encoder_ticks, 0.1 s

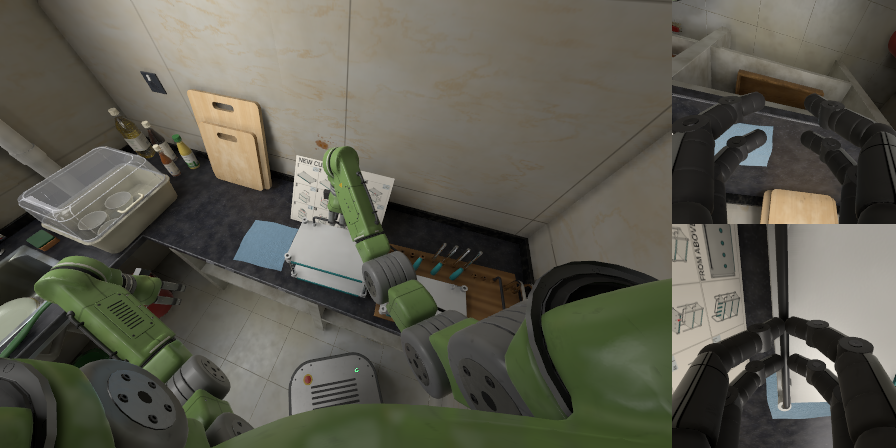R joints -12 13 44 57 116 153 -27, 564 -98 235, 0 0 -100, -90 44 0, 0, tips 18 -6 147, 18 9 147, -18 10 146, -18 -8 147. L joints 44 -26 69 72 140 137 -17, 393 436 215, 22 -6 -97, 26 97 0, 32, tips 18 24 147, 18 -24 147, -18 -23 147, -18 24 146. Torso joints 810. Base. Camera 105 -10 868, 57 -9 -81, -16 -99 0
1916,2201,2545,2701,3365,3785,1745,0,18,-6,147,18,9,147,-18,10,146,-18,-8,147,2554,1751,2831,2863,3641,3603,1855,32,18,24,147,18,-24,147,-18,-23,147,-18,24,146,810,0,0,2048

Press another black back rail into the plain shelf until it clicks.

1916,2204,2527,2709,3377,3771,1757,0,18,-5,147,18,4,147,-18,6,146,-18,-5,147,2554,1752,2831,2862,3641,3603,1855,32,18,24,147,18,-24,147,-18,-23,147,-18,23,147,810,0,0,2048
